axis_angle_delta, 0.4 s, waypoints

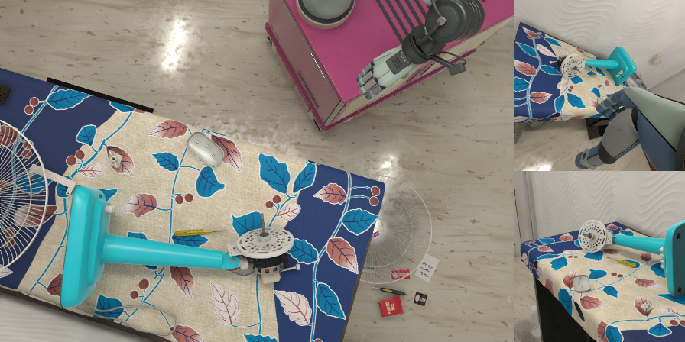R 409 325 343, 0 2 -100, 100 6 1, 64, tips 13 1 105, 18 76 106, 3 78 105, -10 79 102, -23 79 90. Camera 784 449 1352, -4 -9 -100, -88 47 0

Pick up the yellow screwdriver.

position: 10.3 0.2 -4.0; rotation: 0.28 -0.11 0.95 12.7; gripper: 4.0; thumb: 0.0 1.1 0.0; index: 0.0 -0.7 -0.1; middle: 0.0 -1.2 0.0; ring: 0.0 -1.3 0.0; little: 0.0 -1.3 0.2
